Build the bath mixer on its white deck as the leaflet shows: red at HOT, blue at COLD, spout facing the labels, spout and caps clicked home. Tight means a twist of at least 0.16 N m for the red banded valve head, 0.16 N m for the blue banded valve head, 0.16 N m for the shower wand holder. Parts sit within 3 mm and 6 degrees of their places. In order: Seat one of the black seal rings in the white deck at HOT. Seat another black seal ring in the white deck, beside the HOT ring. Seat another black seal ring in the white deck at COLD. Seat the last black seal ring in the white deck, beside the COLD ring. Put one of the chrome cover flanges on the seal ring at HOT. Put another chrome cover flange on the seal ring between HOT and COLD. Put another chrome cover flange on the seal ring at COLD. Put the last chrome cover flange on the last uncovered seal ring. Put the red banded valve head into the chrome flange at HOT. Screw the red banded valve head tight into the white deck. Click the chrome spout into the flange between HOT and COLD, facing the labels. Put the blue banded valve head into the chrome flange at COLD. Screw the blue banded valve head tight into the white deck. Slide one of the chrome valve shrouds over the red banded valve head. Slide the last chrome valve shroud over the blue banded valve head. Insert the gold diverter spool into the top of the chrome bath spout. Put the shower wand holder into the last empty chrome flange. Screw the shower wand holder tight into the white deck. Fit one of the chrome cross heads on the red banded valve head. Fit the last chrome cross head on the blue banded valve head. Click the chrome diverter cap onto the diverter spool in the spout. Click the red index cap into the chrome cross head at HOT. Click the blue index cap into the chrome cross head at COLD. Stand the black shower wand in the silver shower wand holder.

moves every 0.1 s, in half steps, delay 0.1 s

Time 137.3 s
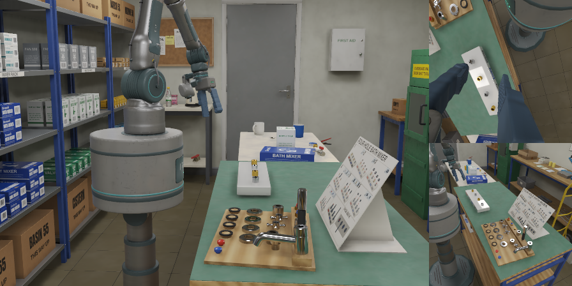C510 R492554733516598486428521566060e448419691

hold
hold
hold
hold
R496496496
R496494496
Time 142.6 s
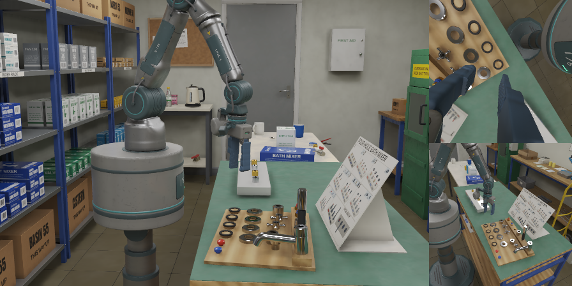C510 R517589636496600507446492584048e476445654

R497540501e500544500
R499544502e503546499
R499542502e502546501
R499542502e500544500
R497542501e501544498
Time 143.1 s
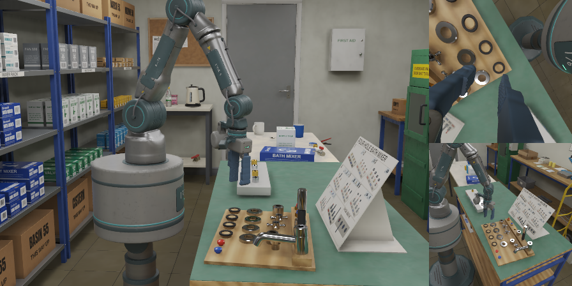C510 R517601636496600507446492584048e475456654

R496542502e503544499
R499540502e502542501
R499534502e496540502
R499522502e490534505
R497508501
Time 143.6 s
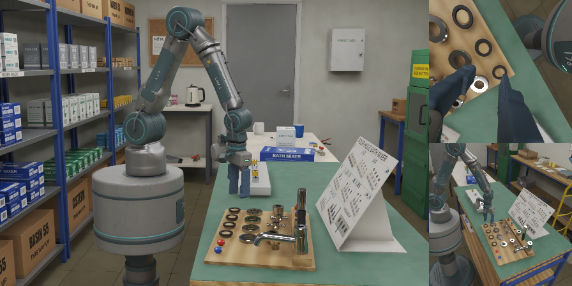C510 R517611636496600507446492584048e474467654

hold
R499500502
hold
hold
R490520520
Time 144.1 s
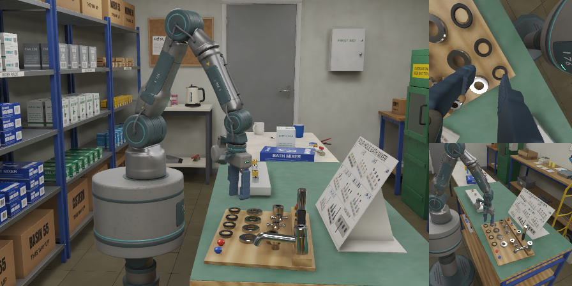C510 R517611636496600507446492584048e474467654

R483542534
R482556536
R485556526
R490544515
R497530505
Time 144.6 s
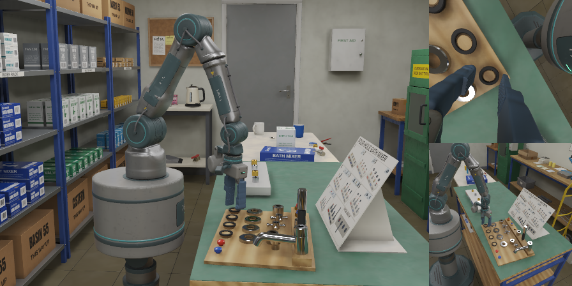C510 R514624642495600507446492584048e484472652

R501514498
R502506494
hold
R500500500
R499500502
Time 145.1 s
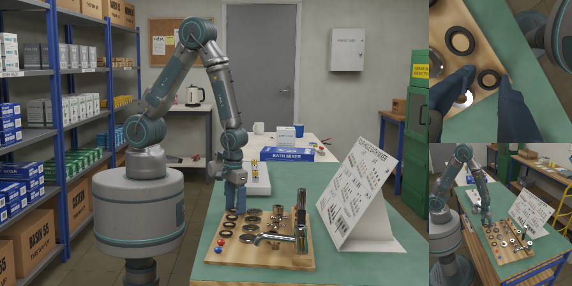C510 R514627642496600507446492584048e486474651

hold
hold
R500498500
hold
R500500500
R499500502500500500486
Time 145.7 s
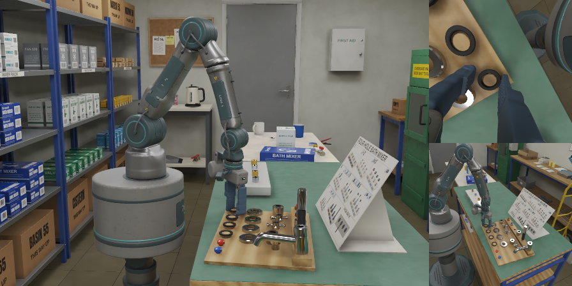C510 R515627641496600507446492584048e486474651

R499500502
hold
hold
hold
R497498501498500499492
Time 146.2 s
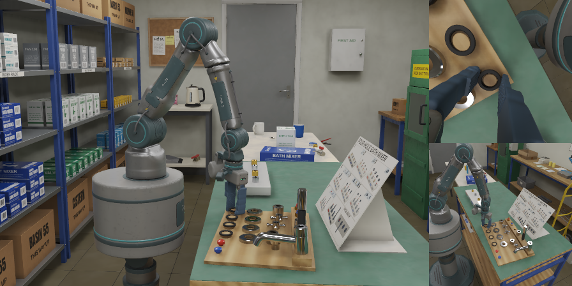C510 R515627641495600507446492584041e487474651

R497496501
R499494502
R499492502
R498492503
R498490503
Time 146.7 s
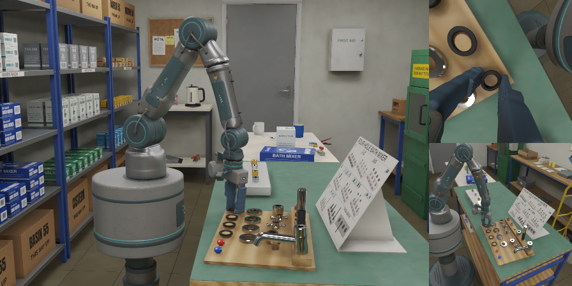C510 R515626641496600506446492584035e486474651

hold
hold
hold
R499494502
R499492502
R497492501
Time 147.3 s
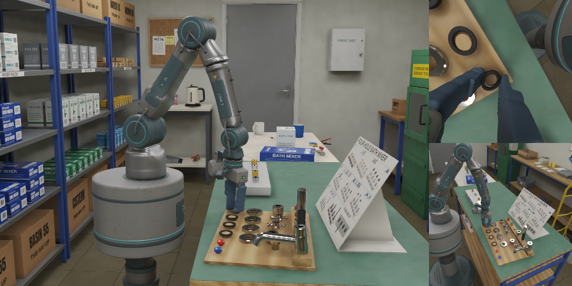C510 R515625641496600506446493584033e485473652

hold
hold
hold
R499506502
R499512502500500500515
hold
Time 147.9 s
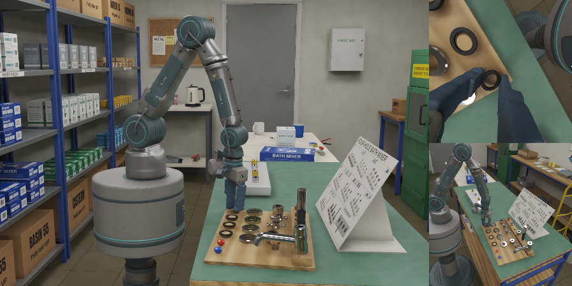C510 R515626641496600506446492584033e485474651

R499504502
R499504502
R499496502
R496482502
R497466501
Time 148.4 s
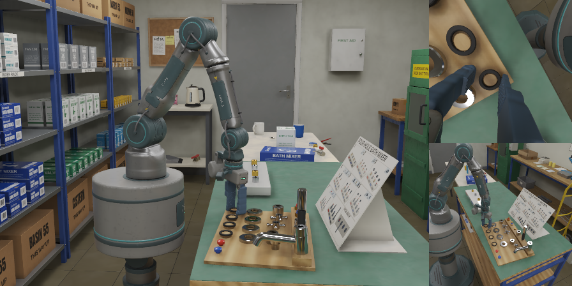C510 R515626642496600506446492584048e485473652

R505446489
R514434478
R515442476
R511460483
R505480492
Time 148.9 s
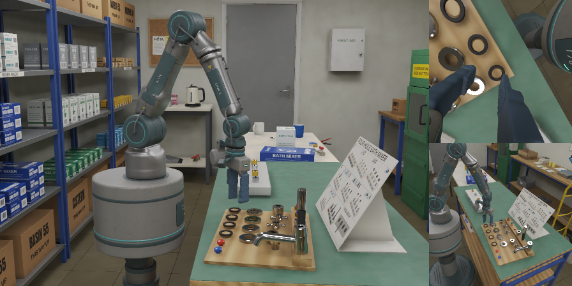C510 R517613638496600506446493584048e475468655

hold
hold
hold
hold
R488518516
R481540530
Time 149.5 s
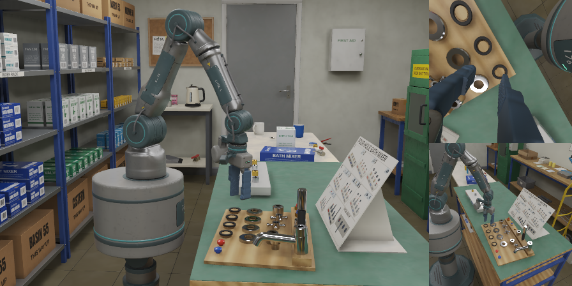C510 R518612637496600506446493584048e475468655

R479554532
R485556524
R490544512
R495530504
R499514497
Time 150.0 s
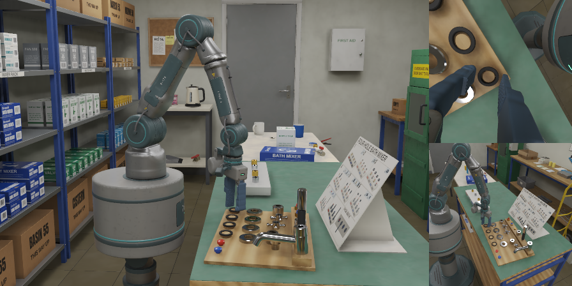C510 R514625642496600506446492584048e485473652

R503504495
R502500497
R500500500
hold
hold
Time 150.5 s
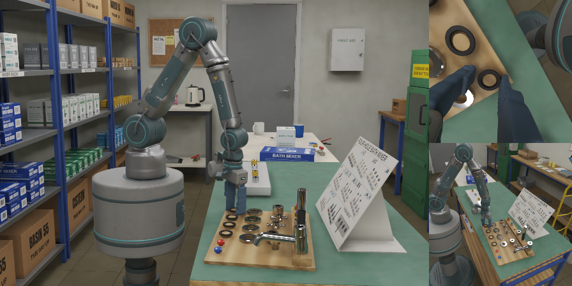C510 R515627642496600506446492584048e486474651

hold
R500498500
hold
R500500500
R497500501500500500486
hold
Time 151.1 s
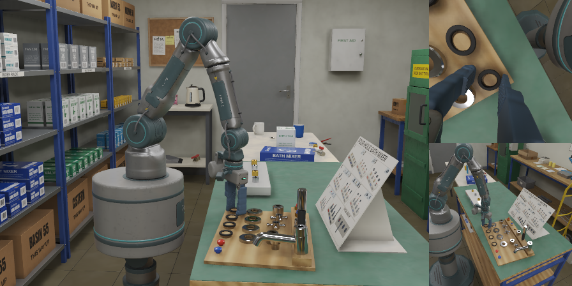C510 R515627642496600506446492584048e487474651

hold
hold
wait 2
R499496502500500500493
R499494502
R499492502
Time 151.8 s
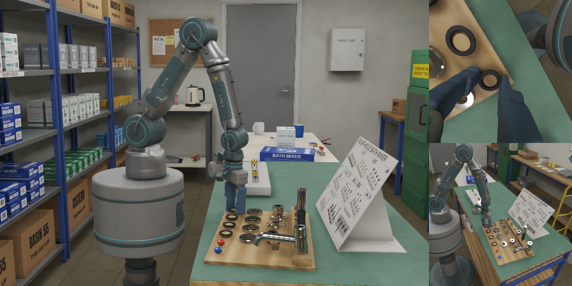C510 R515627641496600506446492584036e486474651

R496492502
R496492502
hold
hold
R499494502
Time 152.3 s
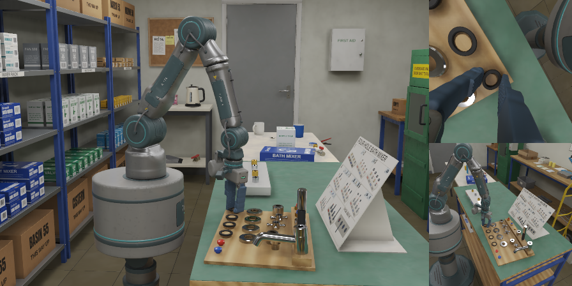C510 R515626641496600506446492584034e485474651

R499490502
R499490502
hold
hold
hold
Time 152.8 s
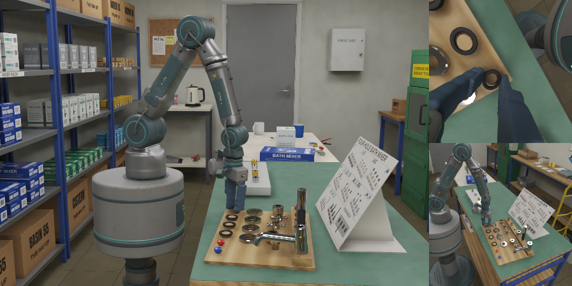C510 R515625641496600506446492584034e484473652

R499502502
R496506502500500500514
hold
hold
R499498502
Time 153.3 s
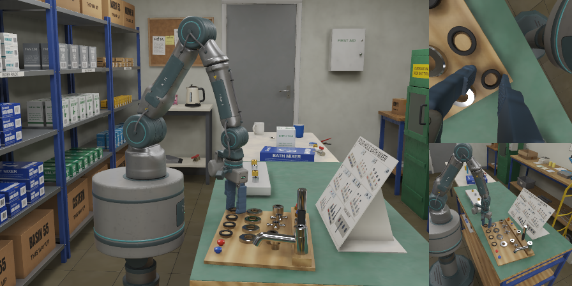C510 R515626642495600507446492584048e485474651

R499496502
R499484502
R500466500
R505448492
R513438480
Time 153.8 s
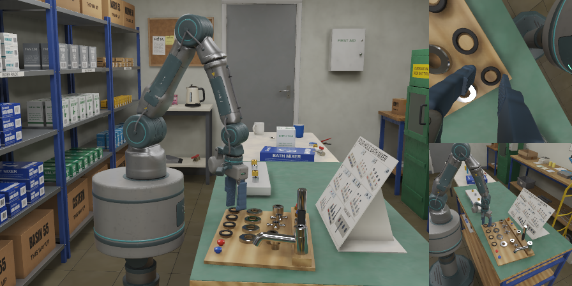C510 R515620641496600506446492584048e480470653

R513446475
R510462480
R505480492
R502492497
hold
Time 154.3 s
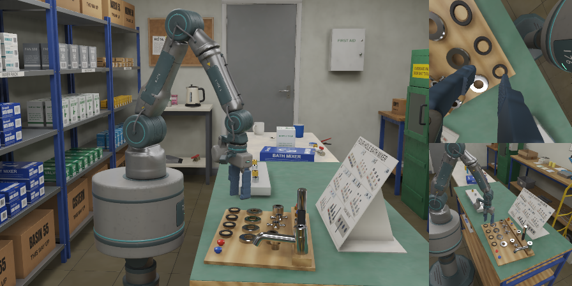C510 R518611637495600507446492584048e475468655

hold
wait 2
R489520517
R478542531
R477554533
R482554524
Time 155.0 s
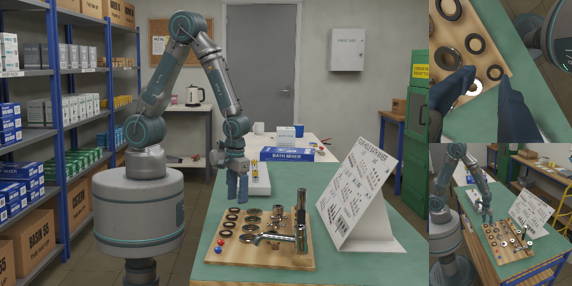C510 R515619641495600506446492584048e479470654

R490544512
R497530505
R501514498
R502504497
R502500497
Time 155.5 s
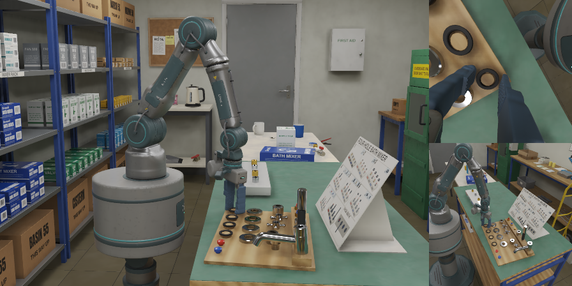C510 R514626642495600507446492584048e486474651

R501500498
hold
hold
R497498501
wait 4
R499500502
hold
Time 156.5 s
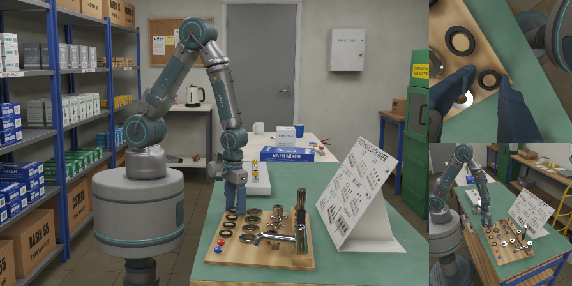C510 R514627642495600507446492584048e486474651

R499500502
R499500502500500500487
hold
hold
hold
hold
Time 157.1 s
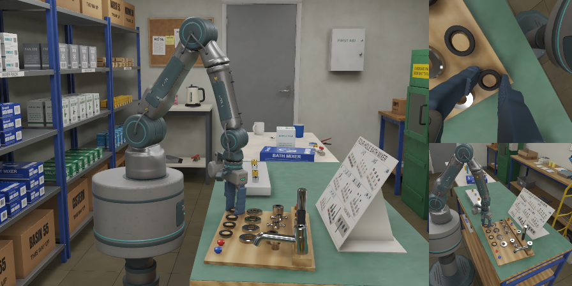C510 R514627642495600507446492584040e487474651

R499498502
R499496502500500500493
R499494502500500500504
R497492501
R496492502
R496490502
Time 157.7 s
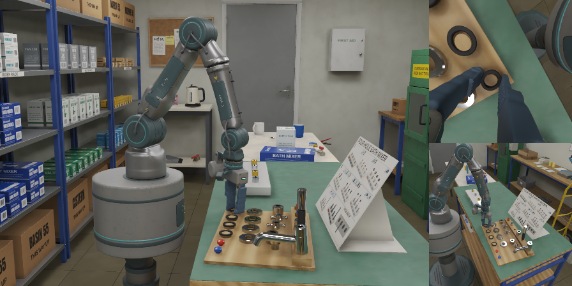C510 R515626641495600507446492584036e486474651

R498490503
R499490502
hold
hold
hold
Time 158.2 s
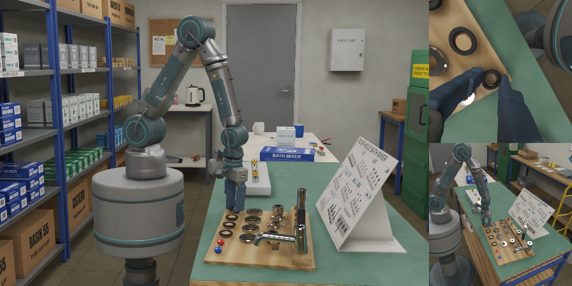C510 R514625642495600507446492584035e485473652

hold
hold
R496500502500500500513
hold
hold
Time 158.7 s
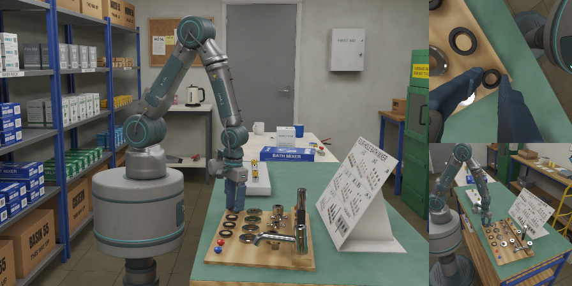C510 R514625642495600507446492584041e485473652

R499498502
R499496502
R499484502
R500468500
R506450490
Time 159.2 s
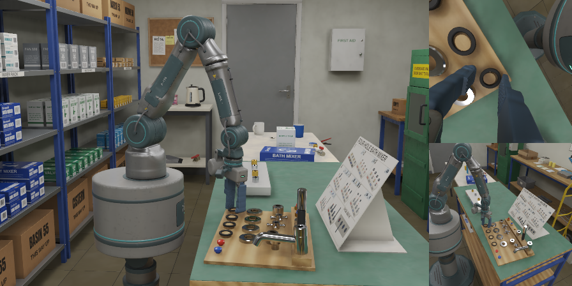C510 R514623642495600507446492584048e482471653

R511440479
R513448475
R512464481
R505482492
hold
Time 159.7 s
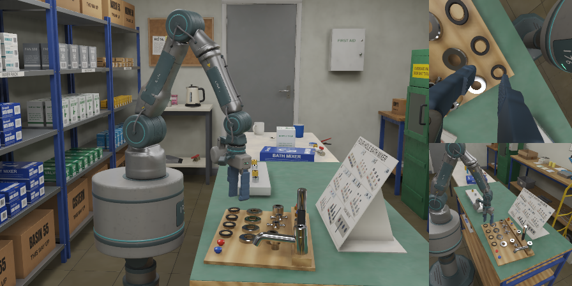C510 R517612637495600507446492584048e475468655

hold
hold
hold
R489518517
R481540530
R479554532
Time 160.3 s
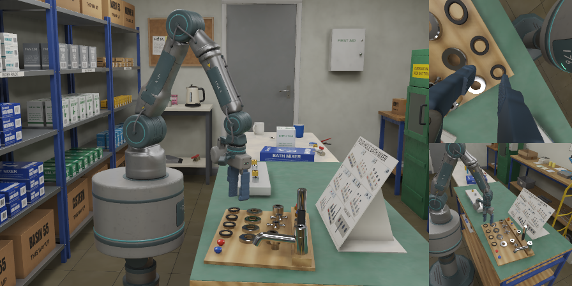C510 R516616640495600507446492584048e477469654

R482554524
R490544512
R495530504
R501514498
R502504497
